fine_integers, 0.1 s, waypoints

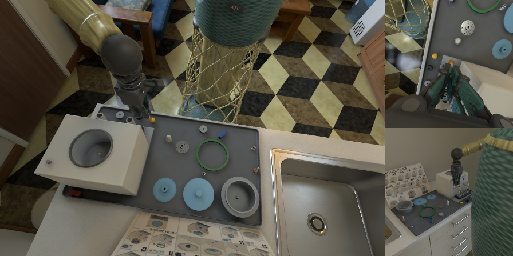R 630 -219 180, 0 0 -100, 99 11 0, 4. Base. Camera 919 -3 708, -46 -6 -88, -24 97 6
63009,-21868,18041,-20950,-23397,-55,423,0,0,0

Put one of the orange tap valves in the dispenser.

64810,-28225,18628,-20975,-23434,7,0,39,0,0
